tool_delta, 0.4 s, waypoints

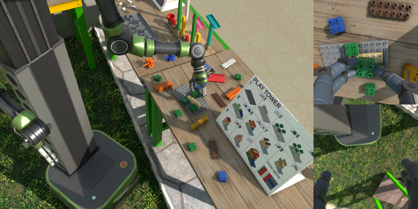R -485 1096 606, 0 100 0, 80 0 -60, 126, tips 0 -75 146, 12 74 147, -12 74 147. L 201 1101 942, -2 100 3, 47 4 -88, 25, tips 0 21 144, 12 -21 146, -12 -21 146. Base. Camera 1942, 0 79 62, 100 0 0

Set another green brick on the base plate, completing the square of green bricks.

R500500500500500500500i500500500m500500500 L532525524500501480486t500473487i500522491m500524491 B500500500
